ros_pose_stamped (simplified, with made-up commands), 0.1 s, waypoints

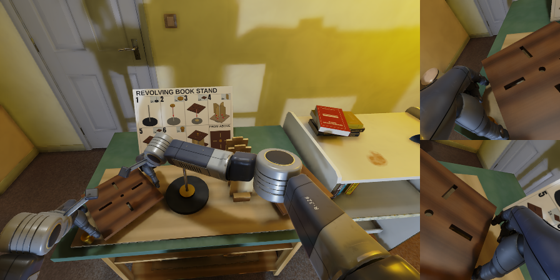R 579 190 53, 0 0 -100, 76 65 0, 61, tips 15 -5 124, 15 98 125, 6 44 74, -10 40 66, -21 39 60. L 417 339 53, 14 -16 -98, -76 -66 0, 62, tips 15 5 125, 15 -99 126, 6 -44 74, -10 -40 66, -22 -39 60. Base. Camera 118 -4 605, 76 -5 -64, -7 -100 0
right_pose: {position: {x: 0.5789, y: 0.1895, z: 0.0532}, orientation: {x: 0.416, y: 0.909, z: 0.001, w: 0.002}}
right_gripper: {position: 0.0609}
right_thumb: {thumb_x: 0.0152, thumb_y: -0.0047, thumb_z: 0.1243}
right_index: {index_x: 0.0152, index_y: 0.0984, index_z: 0.1252}
right_middle: {middle_x: 0.0061, middle_y: 0.0439, middle_z: 0.0739}
right_ring: {ring_x: -0.0101, ring_y: 0.0400, ring_z: 0.0661}
right_little: {little_x: -0.0215, little_y: 0.0391, little_z: 0.0598}
left_pose: {position: {x: 0.4173, y: 0.3394, z: 0.0531}, orientation: {x: 0.905, y: -0.413, z: 0.097, w: 0.045}}
left_gripper: {position: 0.0615}
left_thumb: {thumb_x: 0.0150, thumb_y: 0.0055, thumb_z: 0.1246}
left_index: {index_x: 0.0151, index_y: -0.0985, index_z: 0.1259}
left_middle: {middle_x: 0.0065, middle_y: -0.0436, middle_z: 0.0741}
left_ring: {ring_x: -0.0097, ring_y: -0.0404, ring_z: 0.0657}
left_little: {little_x: -0.0215, little_y: -0.0389, little_z: 0.0597}
base: {forward: 0.0000, left: 0.0000, turn_left: 0.000}

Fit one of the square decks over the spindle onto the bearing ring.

right_pose: {position: {x: 0.5728, y: 0.1968, z: 0.0505}, orientation: {x: 0.420, y: 0.908, z: 0.001, w: -0.001}}
right_thumb: {thumb_x: 0.0152, thumb_y: -0.0054, thumb_z: 0.1245}
right_index: {index_x: 0.0153, index_y: 0.0981, index_z: 0.1254}
right_middle: {middle_x: 0.0061, middle_y: 0.0439, middle_z: 0.0740}
right_little: {little_x: -0.0212, little_y: 0.0391, little_z: 0.0599}
left_pose: {position: {x: 0.4232, y: 0.3321, z: 0.0505}, orientation: {x: 0.904, y: -0.413, z: 0.097, w: 0.045}}
left_gripper: {position: 0.0612}
left_thumb: {thumb_x: 0.0150, thumb_y: 0.0054, thumb_z: 0.1246}
left_index: {index_x: 0.0152, index_y: -0.0985, index_z: 0.1259}
left_middle: {middle_x: 0.0065, middle_y: -0.0436, middle_z: 0.0733}
left_ring: {ring_x: -0.0097, ring_y: -0.0404, ring_z: 0.0658}
left_little: {little_x: -0.0211, little_y: -0.0389, little_z: 0.0589}
base: {forward: 0.0000, left: -0.0005, turn_left: 0.000}
